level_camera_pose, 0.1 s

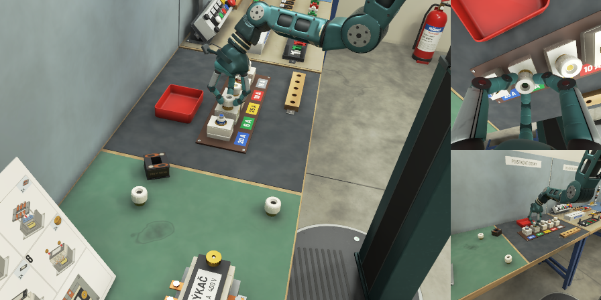R 63 672 1074, 1 100 0, 92 0 40, 30, tips 0 -24 152, 19 11 151, -20 11 151. Base. Camera 749, 5 62 78, 100 -8 0
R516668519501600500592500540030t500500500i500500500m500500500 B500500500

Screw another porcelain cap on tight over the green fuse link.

R516668518500600500600500497015t500508497i491495496m512497495
